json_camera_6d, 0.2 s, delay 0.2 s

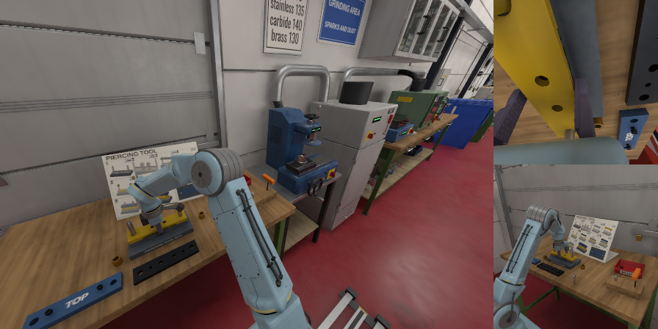R -338 252 640, -1 87 49, 55 41 -73, 63. Base. Camera 585, 0 -88 -48
{"arm": {"position": [-0.338, 0.252, 0.640], "rotation": [0.832, -0.266, 0.486, 0.555, 0.408, -0.725], "gripper": 0.063}, "base": [0.000, 0.000, 0.000]}

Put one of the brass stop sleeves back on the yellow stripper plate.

{"arm": {"position": [-0.337, 0.238, 0.631], "rotation": [0.832, -0.266, 0.486, 0.555, 0.408, -0.725], "gripper": 0.063}, "base": [0.000, 0.000, 0.000]}
